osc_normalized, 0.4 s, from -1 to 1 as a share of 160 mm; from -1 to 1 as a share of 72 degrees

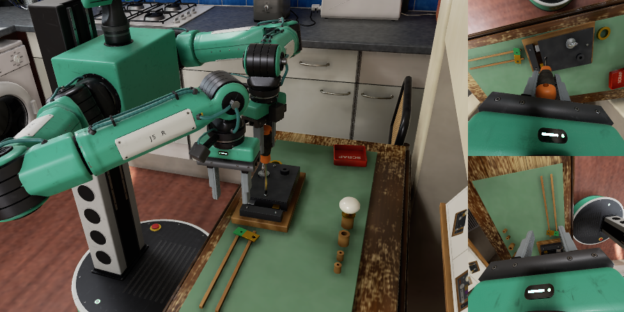R 517 -371 972, 1 0 -100, -100 -3 -1, 50. L 517 -142 958, 0 0 -100, 36 93 0, 31. Base. Camera 785 -1013 1469, -32 80 -51, 94 35 -5

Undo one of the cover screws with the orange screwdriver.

[0.000, 0.000, 0.000, 0.000, 0.000, 0.000, 0.09, 0.001, -0.002, 0.000, -0.008, 0.001, 0.701, 1.00, 0.000, 0.000, 0.000]
